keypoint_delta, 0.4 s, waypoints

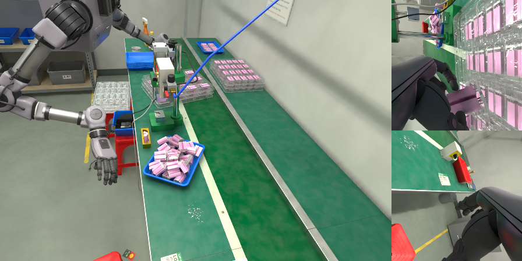R -294 741 645, -21 89 -40, 75 -12 -65, 96, tips 15 -12 123, 26 105 124, 5 106 125, -16 106 122, -40 102 103. L -68 744 1659, 69 72 2, 6 -9 99, 22, tips 16 -20 109, 23 -71 110, 5 -45 63, -12 -43 56, -28 -40 51. Base. Camera 912, 5 61 79, 100 -8 0

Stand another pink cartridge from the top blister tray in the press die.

R500500499501501502501501502 L501500499499501487501499515t501492498i500507497m500500500r500500501l500500500 B453385552
